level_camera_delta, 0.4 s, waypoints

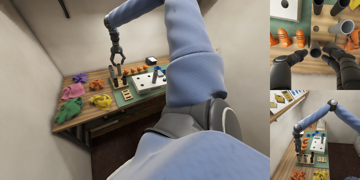R -168 448 844, 0 100 0, -91 0 -40, 45, tips 0 -35 176, 15 33 178, -15 33 178. Base. Head -46 44. Camera 628, 0 70 72, 100 0 0

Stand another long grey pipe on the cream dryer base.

R500513500500500500489t500506500i500493500m500494500 B500500500
